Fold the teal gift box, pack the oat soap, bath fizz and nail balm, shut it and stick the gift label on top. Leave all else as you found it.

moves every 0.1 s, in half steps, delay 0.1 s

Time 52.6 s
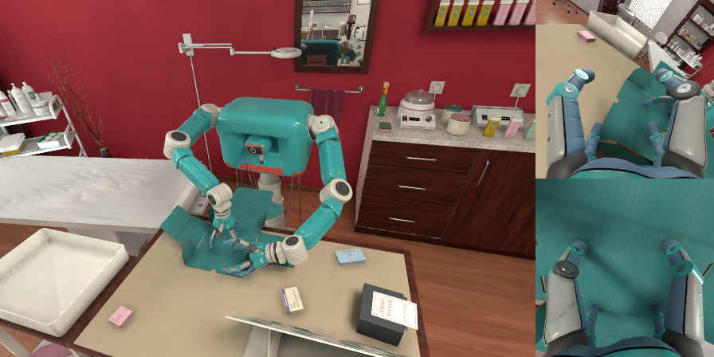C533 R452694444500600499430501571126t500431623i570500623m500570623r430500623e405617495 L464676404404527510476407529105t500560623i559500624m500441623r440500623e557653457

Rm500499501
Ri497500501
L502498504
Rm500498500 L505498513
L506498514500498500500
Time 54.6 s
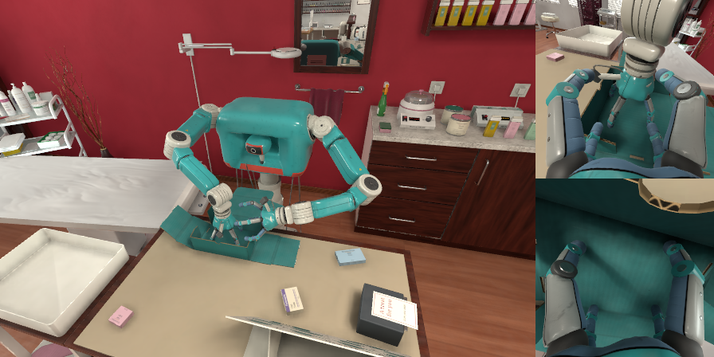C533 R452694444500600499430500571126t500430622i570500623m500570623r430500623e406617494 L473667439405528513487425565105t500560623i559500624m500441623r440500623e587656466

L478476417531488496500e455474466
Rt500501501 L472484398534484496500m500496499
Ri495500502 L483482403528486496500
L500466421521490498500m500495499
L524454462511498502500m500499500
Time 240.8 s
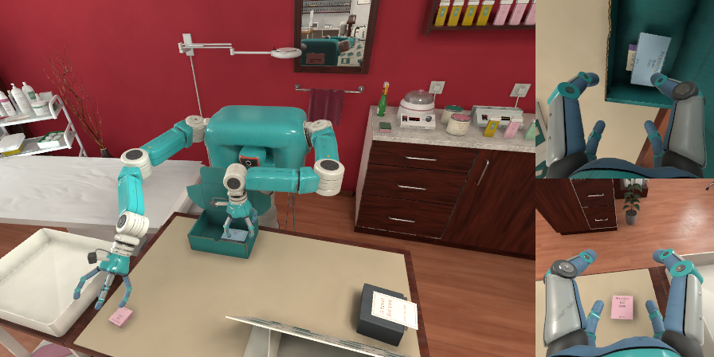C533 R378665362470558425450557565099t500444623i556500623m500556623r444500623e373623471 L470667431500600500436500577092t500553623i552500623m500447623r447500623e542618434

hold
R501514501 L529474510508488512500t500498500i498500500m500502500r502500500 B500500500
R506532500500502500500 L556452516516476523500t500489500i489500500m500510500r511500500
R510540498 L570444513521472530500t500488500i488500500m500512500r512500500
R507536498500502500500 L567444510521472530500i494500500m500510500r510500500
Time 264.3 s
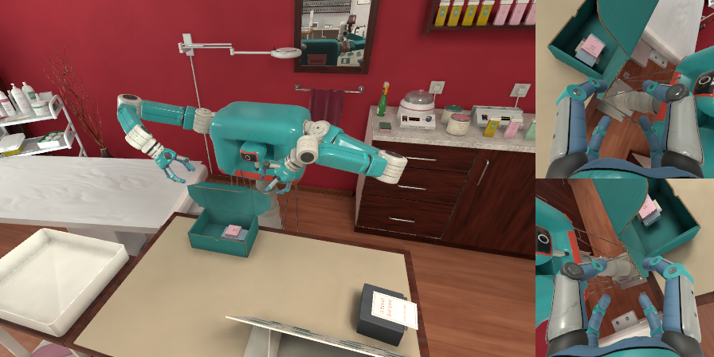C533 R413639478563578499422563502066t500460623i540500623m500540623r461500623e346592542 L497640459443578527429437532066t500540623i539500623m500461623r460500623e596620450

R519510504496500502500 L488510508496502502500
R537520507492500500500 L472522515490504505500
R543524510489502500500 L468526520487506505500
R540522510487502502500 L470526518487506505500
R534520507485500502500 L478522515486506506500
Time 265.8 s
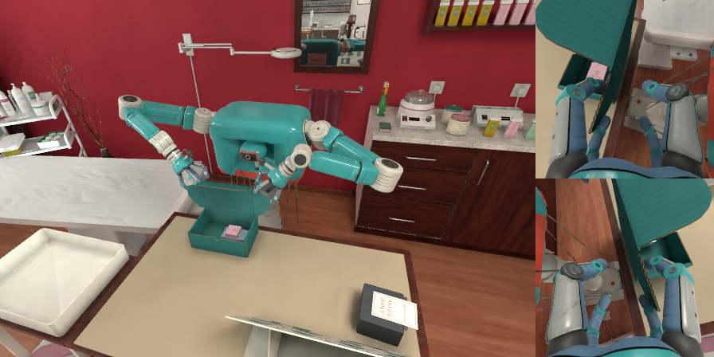C533 R424651478562573471422550462066t500460623i541500624m500539623r461500623e344595546 L488652462432573505451450571065t500540623i541500623m500461623r460500623e592636450

R497502497486490501500i498500499 L501502493488508508500e443654529
R497502494484488499500 L501502490488510508500i497500500
R498502493484486499500m500501500 L500504492486512506500i497500499
R498502493484484499500 L500504492486514506500m500498500e506516514
R498502490484484499500i496500500 L498502490488516508500i496500499
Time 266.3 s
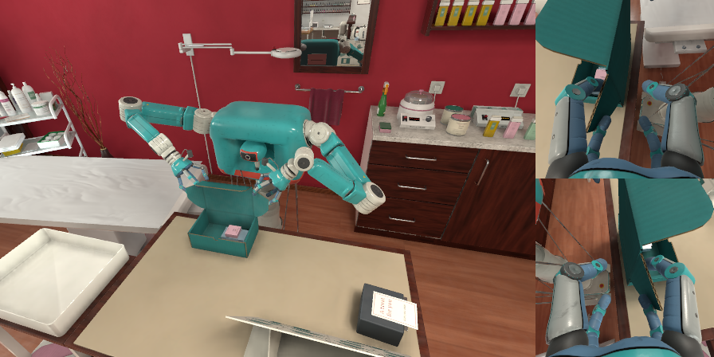C533 R424652477565569468427544448065t500460623i541500623m500539623r461500623e343598547 L488653461428569503462456582065t500540623i541500623m500462623r460500623e586657455

R498502490486484498500m500502500 L497502492489516509500
R500502492487484496500 L497502492490514510500m500497500
R501502493487486496500i496500499 L497502492490514510500i496500500
R502504489483484495500i496500499 L493504490488518513500i495500500
R506506484477480492500m500502500 L488506489485520516500m500496500
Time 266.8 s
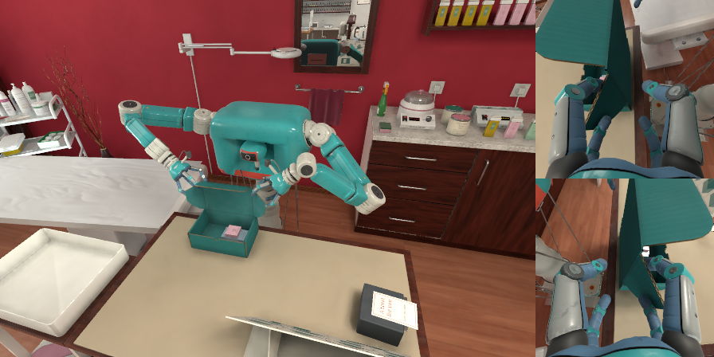C533 R423653474571563468436538433066t500460623i541500623m500539623r461500623e342603546 L487654458423563507477463590065t500540623i541500623m500462623r460500623e588661459

R508506483477478490500i496500499 L485506489484522520500
R509506484477478487500i496500500 L483506492485522522500
R514506485477478487500m500503501 L481506494488522522500m500496501
R517504488480478487500 L480506495489522520500m500496501
R518504489484480488500 L480504498492520517500
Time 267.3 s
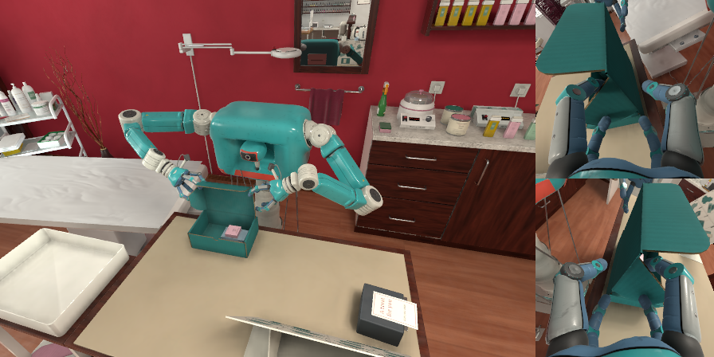C533 R426655470582549471454527415066t500460623i539500623m500540623r461500623e341614543 L483656455415549516502473596066t500540623i540500623m500461622r460500623e587668464

R517502491487482488500 L482504502495518517500m500496501
R512498490504490487500 L486500501509510511500i497500499
R505494488528500488500i499500500e507502471 L490494493531500499500
R502490486543506486500i501500500 L494490486546492491500i499500500
R501488484549510485500i502500500m500500501 L494488486551490490500i502500501m500500501
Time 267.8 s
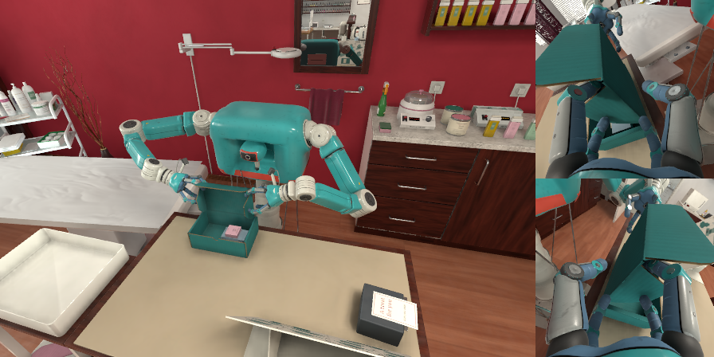C533 R428655467590540481465538414068t500460623i536500623m500541623r461500623e342620537 L479656454413540528511462592069t500540623i537500622m500458623r460500623e583671463

R499488486549510485500i503500500 L494488486551490490500i503500501
R499490486549510485500i503500500m500499500 L494490486549492491500m500501500
R500494489538506489500 L495492490537494493500m500501500
R500496494515502495500 Lm500502500
L499496501503498500500
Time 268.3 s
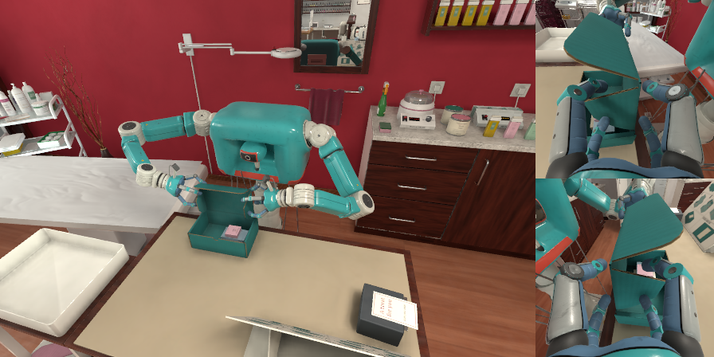C533 R428653463593535489466572439066t500460623i539500623m500540623r461500623e344620532 L478654451413535536500428570068t500540623i539500623m500459624r460500623e580670461

Lm500502500
L500498503500500500500
R500500494510500498500 L498500493508502497500
R496506480524500495500 L495506482522500493500m500502500
R493510472532500492500 L492510473532500492500
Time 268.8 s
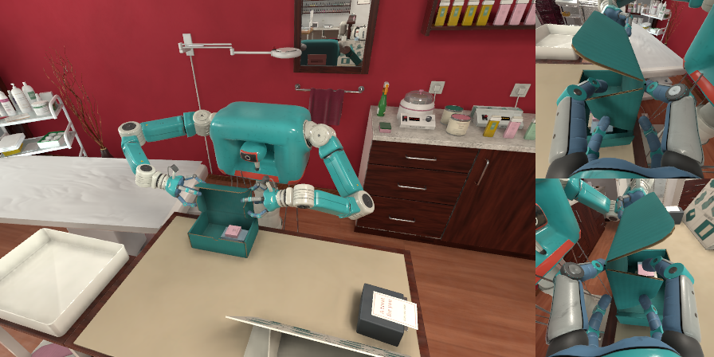C533 R427653461594534492467577445067t500460623i539500623m500540623r461500623e345621529 L477654449414534538498423564066t500540623i539500623m500460623r460500623e579670460

R495512470535500489500e518512460 L492514471535500492500
R493514472536500490500 L490514472537500493500
R495516473535500492500t500501500m500499500 L492516473535500492500t500499500
R496520475535500492500 L493520475536500490500
R495520476535500492500 L492520476536500490500t500498500
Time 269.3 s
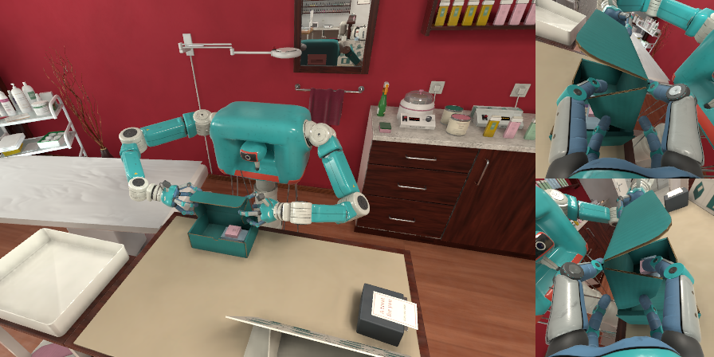C533 R426657455596527501474592471067t500460623i539500623m500540623r461500623e350625519 L475658442417527548492408538066t500541623i539500623m500461623r460500623e573670458

R495520479535500492500 L493522478535500492500m500499500
R495522479535500492500 L494522480534500490500
R494518483533502500500 L498518482526498481500t500497500
R490510490529502519500 L504510484516496468500
R488504495527500530500 L508506488511498461500
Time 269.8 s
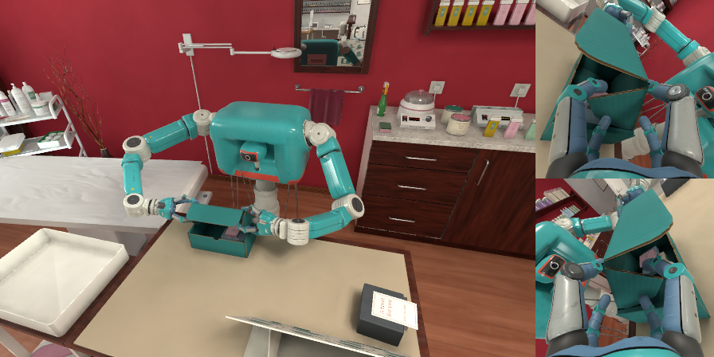C533 R424663449597523508477597502066t500460623i539500623m500540623r461500623e355627512 L474664437419523554479403510067t500541623i539500623m500460623r460500623e570667454

R488506492529500530500e517456472 L508508488513500460500m500500499
R490518488535498518500e528484463 L504518484520502467500
R492526485537498504500e535518462 L499528483530502479500t500497499m500500499
R497516494520500499500e518516481 L498516493519500491500m500500501
R502486507489500503500m500501500 L503486506489500500500t500496499m500500501
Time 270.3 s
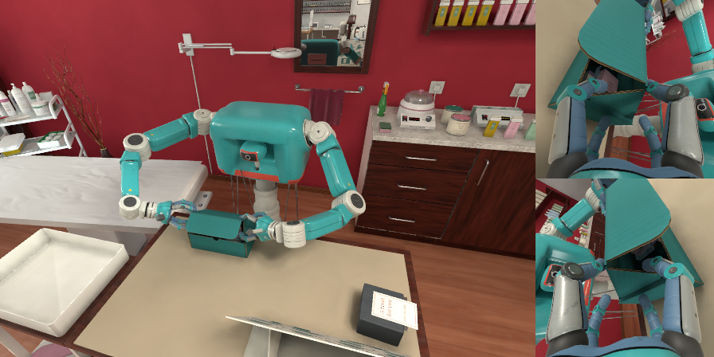C533 R421668446592534518462588529066t500460623i540500623m500539623r461500623e361624504 L475669433429534561452412493067t500540623i539500623m500460623r460500623e566661450

R505466518468500508500 L506468517468500508500
R505462521461500510500 L505464521462500511500
R501468520465500508500 L511468518466500510500
R489472520472500507500 L519472512471500508500t500499500
R471474520479500505500 L535474503479500505500t500501501
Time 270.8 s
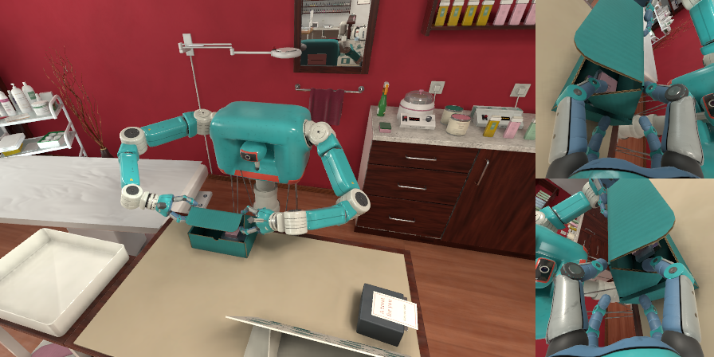C533 R421661450589544508455589505066t500460623i540500623m500540623r461500623e353616514 L477662436426544551459411517064t500538623i540500624m500460623r460500623e574659450

R450478519 L553478492
R454486512 L548486490t500502500
R476492505 L522494493
hold
L500496503
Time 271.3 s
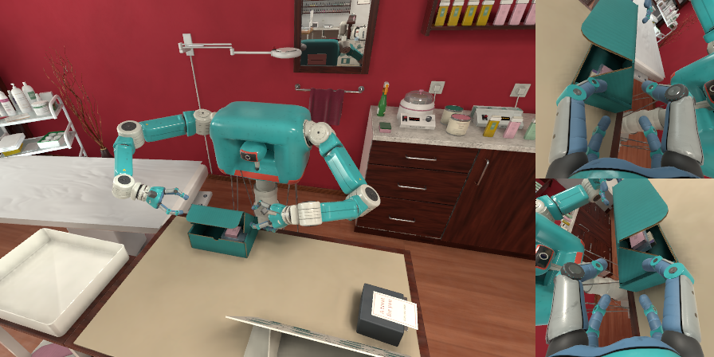C533 R412658453589546504454589499066t500460623i540500623m500540623r461500623e350614519 L486659434425546548460411523066t500539623i540500624m500460623r460500623e581657452

L500496503
hold
R499494516493498510500 L489480500494502497500
R497486541483494525500e486452536 L470450503484508491500
R508484559473492535500 L461430504474512487500
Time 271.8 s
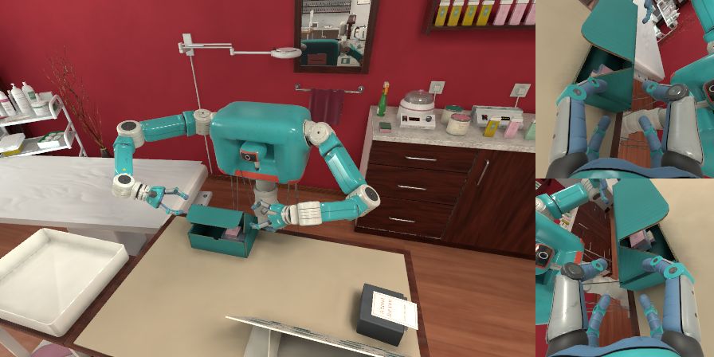C533 R412657455586551504449586496066t500460623i540500623m500540623r461500623e348610523 L485657434427549547459413526066t500539623i540500624m500460623r460500623e577653448

R528490564472492539500 L461428504471512484500
R552502562472492539500 L463436501470514483500
R569512555473492538500 L466446499470514483500
R578522551475494536500 L462460500468514484500
R585528543475494536500e538440456 L453472503468514484500
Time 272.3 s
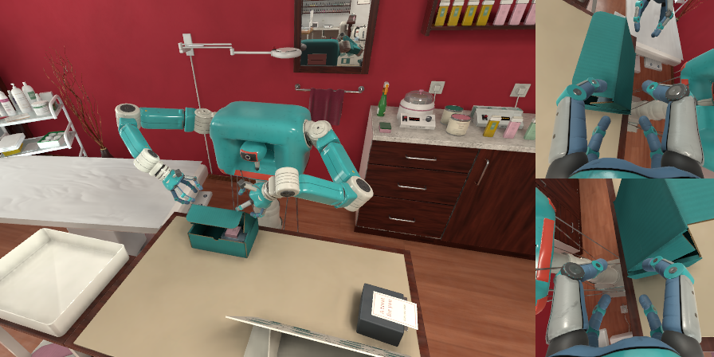C533 R424659470563578492424559472066t500460623i540500623m500540623r461500623e349596529 L474641435441571539452431554066t500540623i540500624m500460623r460500623e563635438

R582532535477494533500e555438434 L446484505471514484500
R577536525480494531500e579432418 L440494509474512487500
R572542520480494531500 L434504513477510487500
R570548513479494529500 L431506513480510489500
R570556504477494531500 L427508514481508491500
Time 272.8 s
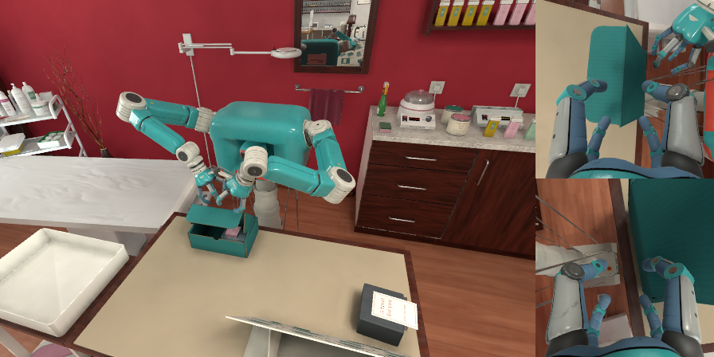C533 R446671478536590477413524457066t500460623i540500623m500540623r461500623e370582507 L457640436457587525452455575066t500540623i540500624m500460623r460500623e544625436

R563564490476494532500 L424512514483506492500
R557564482476496529500 L430514514484506494500
R538542489484498518500 L457508512
L485500508
L497498503500500500500
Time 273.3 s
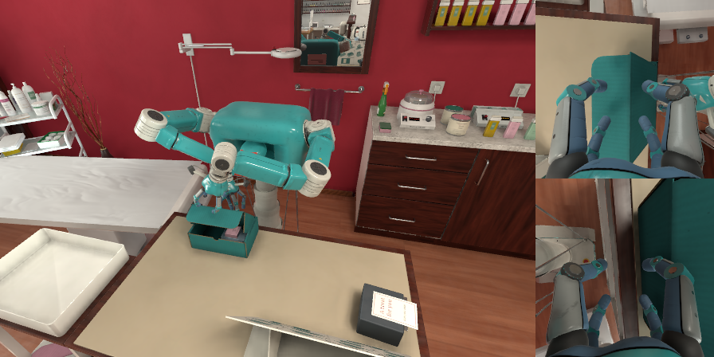C533 R457684475519591464412500452066t500460623i540500623m500540623r461500623e389593489 L443643439462591518454465581066t500540623i540500624m500460623r460500623e530621438

hold
L501498501
R500498500
R500498497 L503508500503500500500
R500498492 L500522497506500500500
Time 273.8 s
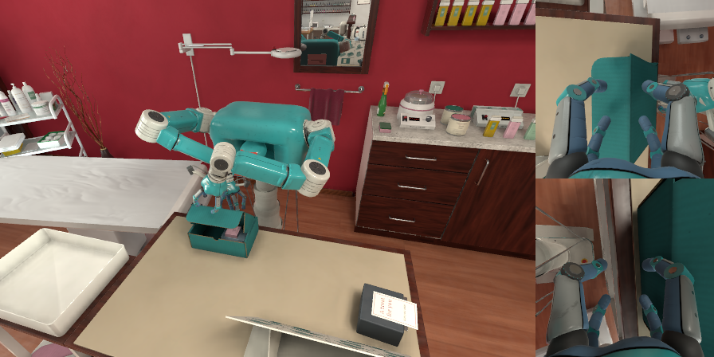C533 R457684475519591464412500452066t500460623i540500623m500540623r461500623e389593489 L443643439462591518454465581066t500540623i540500624m500460623r460500623e530621438

R498498487 L500528494507500498500
R497498489 L501526496508500497500
L500520497513500498500
L500516497518500498500
R501498499 L500514494522500496500m500499500
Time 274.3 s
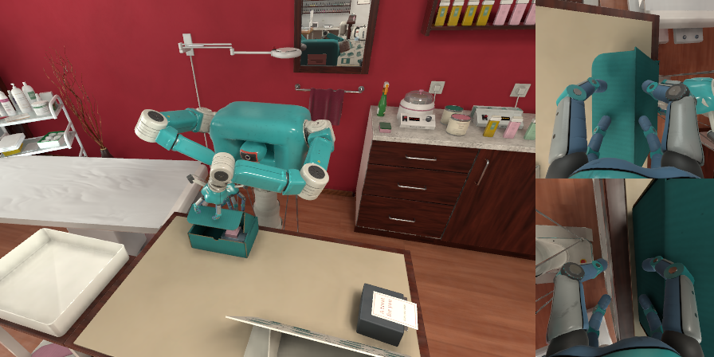C533 R457684473519591464412500453066t500460623i540500623m500540623r461500623e388593489 L443651437464589528453457577065t500540623i540500624m500461623r460500623e529626438

L500514497522500496500
L502516504518498498500m500498500
L503518511513500498500
L504520520500500500500e509526502
L505522524487500502500
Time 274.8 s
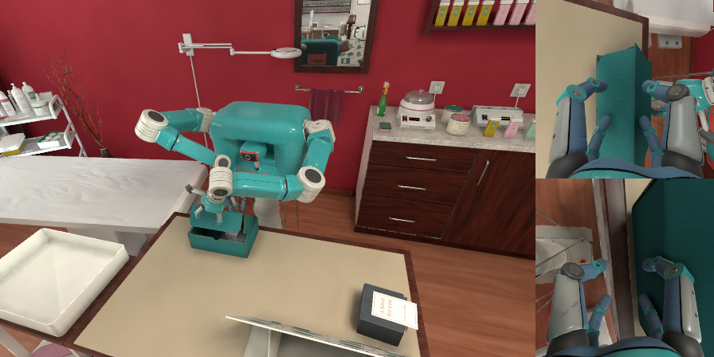C533 R457684472519591464412500453066t500460623i540500623m500539623r461500623e389593489 L443655439466585539452448571065t500540623i540500624m500461623r460500623e528630439

L505522524478500504500m500498500
L505524518478500504500m500498501
L503524506493500502500
L500522492508500500500
L497522483515500498500m500501500
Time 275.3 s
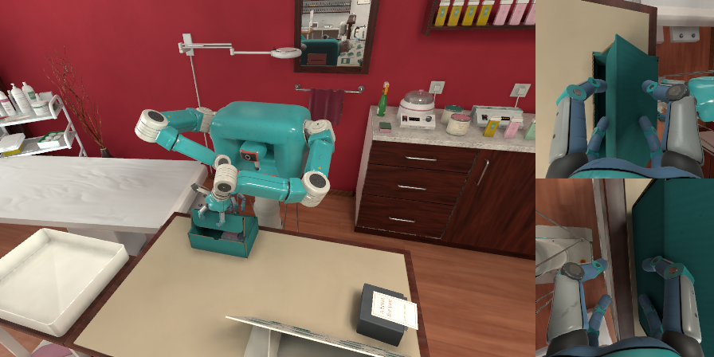C533 R457685472519591464412500453066t500460623i540500623m500539623r461500623e388593489 L444661441465588531453454575069t500540623i540500624m500457624r460500623e531634439

L497520483517500497500m500503499
L498518482515498498500
L498518479511498500500m500505499
L498514479493500502500m500506499r503500500
L496506478473500505500m500507500r505500500
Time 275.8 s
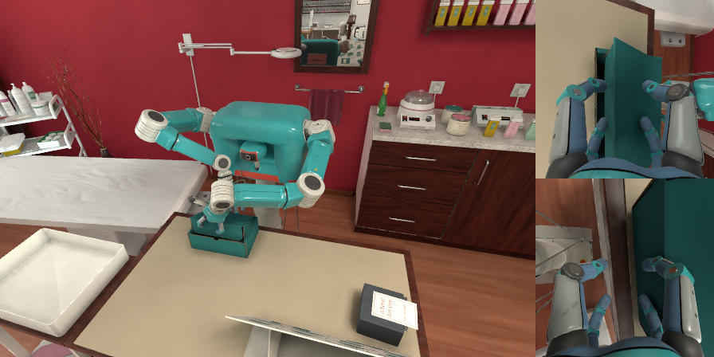C533 R457685472519591464412500453066t500460623i540500623m500540623r461500623e389593489 L443666437466584541451446569070t500540623i540500624m500456623r456500623e527635440

L496506478465500508500
L496510480465500508500r507500500
L498520485468500508500m500499500r507500500
L498528493472500507500
L500528497482500505500
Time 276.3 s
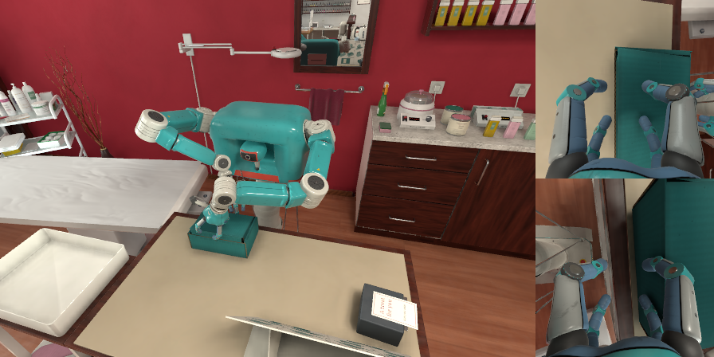C533 R457685472519591464412500452066t500460623i540500623m500540623r461500623e389593489 L442671432460591514454467583065t500539623i540500624m500462623r463500623e533636439

L500520500490500502500
L500510500496500502500r500500499
Lr498500500
Lr497500501
Lr496500501
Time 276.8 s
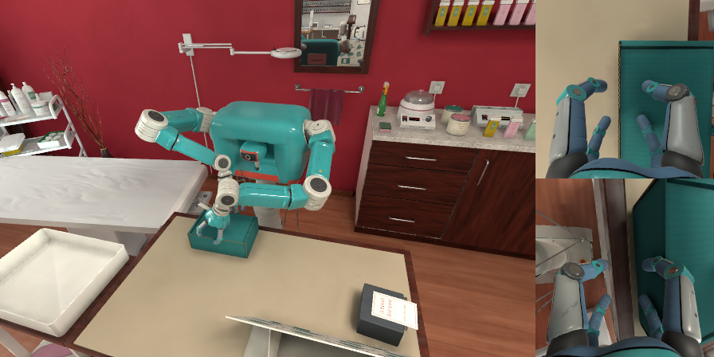C533 R457684472519591464412500452066t500460623i540500623m500540623r461500623e389593489 L442673432459591511455470584065t500539623i540500624m500461623r465500622e534637439

R500494503t500504500i496500500m500496500r504500500 L500498500t500496500i495500499m500504500r503500501
R496472516501506499500t500505500i495500500m500495500r505500500e499476510 L500474500t500488500i488500499m500512500r510500501
R493448526503516497500t500505500m500495500r505500500e492456520 L507448498i488500500m500512500
R478428521507532495500t500501500i498500500m500498500r501500500e476444535 L539444496499496504500t500489500i488500500m500512500r506500500
R461420504510548493500t500508498i490500498m500489497r511500497e460442550 L575460490499494510500t500495500i495500500m500505500r505500500
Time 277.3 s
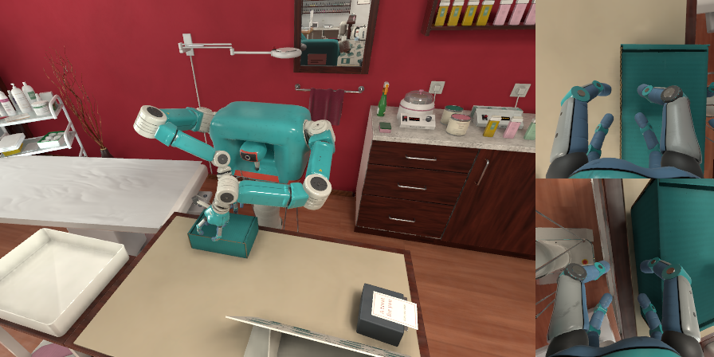C533 R455677476518592464408502460057t500465623i535500623m500536623r465500623e386585493 L443667431459590510455470584045t500529623i530500623m500471623r472500623e537634438

R450430481512554490500t500502500i497500500m500497500r502500500e453452554 L600478483500492511500t500499500i499500500m500501500r501500500
R443444461512556490500t500507498i492500498m500491498r509500498 L610488482500490511500t500494498i490500497m500510497r511500497
R438456443512556490500t500498501i502500501m500503501r497500501 L610492482499490513500t500498500i498500500m500502500r502500500
R436466433514556491500m500503501 L610492482501490514500t500494498i491500497m500509497r508500497
R435472429512556492500 L610492482502492513500t500502501i502500501m500497501r497500501
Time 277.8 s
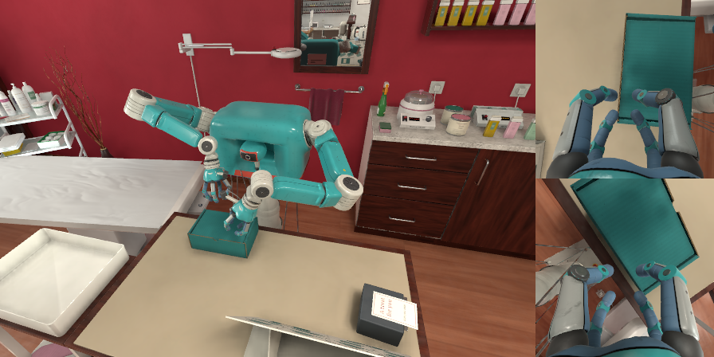C533 R440662466509594468401513510047t500470623i530500622m500530622r470500622e374578505 L470662426448585505451465580030t500522622i522500622m500479622r479500622e569638440

R435472426511556491500 L611492483500492511500t500502501i503500501m500497501e611512542
R435470432511556491500 L611492483500490511500
R442468441511552491500e495498506 L608492483500490511500
R466476466507532495500 L608492483499492513500
R488488489501512499500 L611494483499492513500
